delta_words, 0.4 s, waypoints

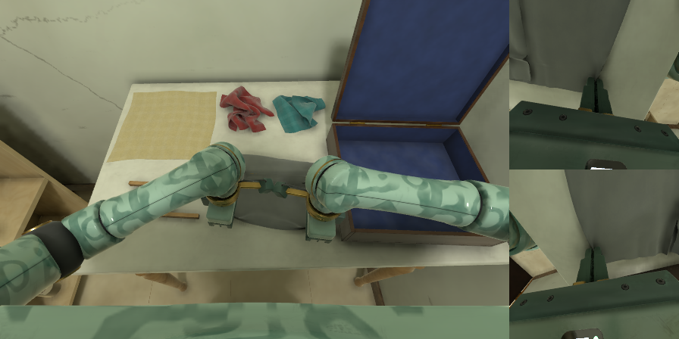R 129 552 187, 0 100 -1, 13 1 99, 2. L -61 552 217, 0 100 0, -13 0 -99, 2. Base. Head 0 58. Camera 566, 0 85 53, 100 0 0

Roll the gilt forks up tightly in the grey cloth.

R right 1 up 33 away 10 open 1 L right 1 up 31 away 9 open 1
